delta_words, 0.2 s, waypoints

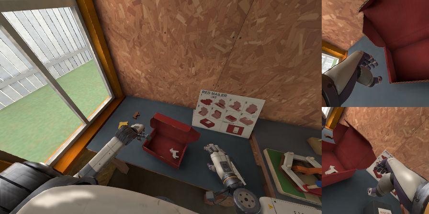R 245 579 202, -4 85 52, -7 -52 85, 65, tips 15 7 124, 21 86 126, 4 86 125, -12 87 122, -27 89 109. L -128 641 352, 0 100 0, -18 0 -98, 35, tips 15 -21 125, 21 -72 126, 4 -72 126, -12 -72 122, -27 -74 109. Camera 749, 0 72 70, 100 0 0

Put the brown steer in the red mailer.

R open 1t500500500m500499501r500500500l500500500 L left 36 up 1 away 31 ccw 10 open 1t500500500i500499500m500500500r500500500l500500500
